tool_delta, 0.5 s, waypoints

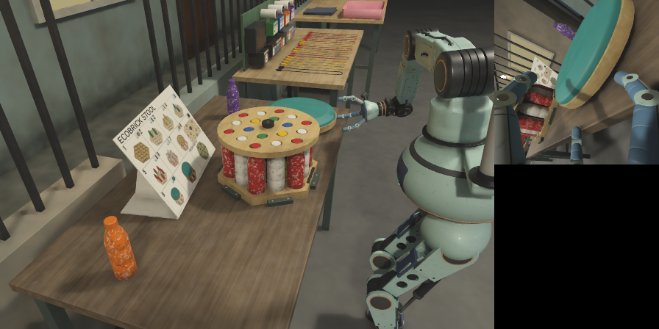R 383 679 1441, -99 15 2, 15 99 -4, 129, tips 0 -74 147, 63 34 147, -63 37 147. Base. Camera 724, -2 54 84, 100 4 0

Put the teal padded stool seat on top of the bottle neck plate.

R500498518499499501504t500500500i502508498m500500500 B500500500
